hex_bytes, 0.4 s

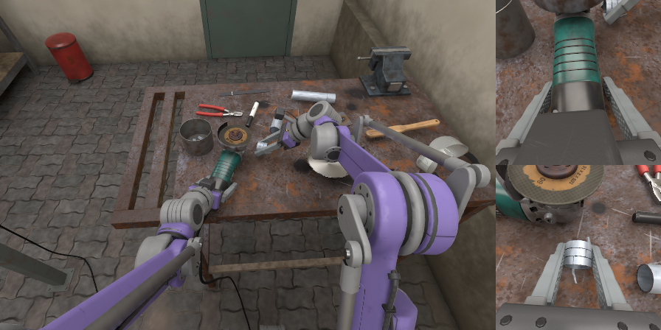R 42 650 552, -67 72 18, 28 2 96, 35. L -79 648 416, 24 63 74, 95 0 -31, 70. Camera 665, 0 80 60, 100 0 0

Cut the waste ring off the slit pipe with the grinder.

800800800800800800FFF8B07FC8CB8057798021FF
